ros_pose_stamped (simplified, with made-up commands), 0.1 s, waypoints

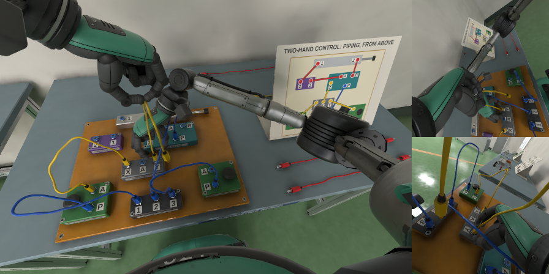R 398 70 880, -26 2 -97, -5 100 4, 30, tips 15 25 124, 24 69 126, 6 69 126, -10 40 66, -22 39 59. L 361 39 1101, 0 0 -100, -40 92 0, 0, tips 17 -39 107, 19 -52 108, 7 -45 63, -10 -43 56, -22 -42 51. Base. Head -11 49. Camera 117 -15 1316, 57 -13 -81, -20 -98 2
right_pose: {position: {x: 0.3982, y: 0.0701, z: 0.8800}, orientation: {x: 0.029, y: -0.991, z: -0.016, w: 0.129}}
right_gripper: {position: 0.0297}
right_thumb: {thumb_x: 0.0149, thumb_y: 0.0245, thumb_z: 0.1243}
right_index: {index_x: 0.0237, index_y: 0.0692, index_z: 0.1258}
right_middle: {middle_x: 0.0059, middle_y: 0.0693, middle_z: 0.1257}
right_ring: {ring_x: -0.0100, ring_y: 0.0398, ring_z: 0.0664}
right_little: {little_x: -0.0218, little_y: 0.0394, little_z: 0.0592}
left_pose: {position: {x: 0.3615, y: 0.0386, z: 1.1014}, orientation: {x: 0.202, y: -0.979, z: -0.002, w: 0.001}}
left_gripper: {position: 0.0000}
left_thumb: {thumb_x: 0.0172, thumb_y: -0.0392, thumb_z: 0.1073}
left_index: {index_x: 0.0190, index_y: -0.0522, index_z: 0.1085}
left_middle: {middle_x: 0.0066, middle_y: -0.0447, middle_z: 0.0629}
left_ring: {ring_x: -0.0097, ring_y: -0.0428, ring_z: 0.0562}
left_little: {little_x: -0.0217, little_y: -0.0417, little_z: 0.0511}
base: {forward: 0.0000, left: 0.0000, turn_left: 0.000}
head: {pan: -0.199, tilt: 0.852}

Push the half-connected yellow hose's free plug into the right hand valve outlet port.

right_pose: {position: {x: 0.4039, y: 0.0619, z: 0.9077}, orientation: {x: 0.029, y: -0.990, z: -0.013, w: 0.134}}
right_thumb: {thumb_x: 0.0151, thumb_y: 0.0236, thumb_z: 0.1244}
right_index: {index_x: 0.0236, index_y: 0.0691, index_z: 0.1258}
right_middle: {middle_x: 0.0059, middle_y: 0.0699, middle_z: 0.1254}
right_ring: {ring_x: -0.0100, ring_y: 0.0399, ring_z: 0.0665}
right_little: {little_x: -0.0208, little_y: 0.0395, little_z: 0.0582}
left_pose: {position: {x: 0.3607, y: 0.0388, z: 1.1016}, orientation: {x: 0.202, y: -0.979, z: -0.002, w: 0.001}}
left_thumb: {thumb_x: 0.0181, thumb_y: -0.0462, thumb_z: 0.1031}
left_index: {index_x: 0.0200, index_y: -0.0456, index_z: 0.1047}
left_middle: {middle_x: 0.0066, middle_y: -0.0440, middle_z: 0.0635}
left_ring: {ring_x: -0.0106, ring_y: -0.0425, ring_z: 0.0556}
left_little: {little_x: -0.0213, little_y: -0.0416, little_z: 0.0511}
base: {forward: -0.0004, left: 0.0000, turn_left: 0.000}
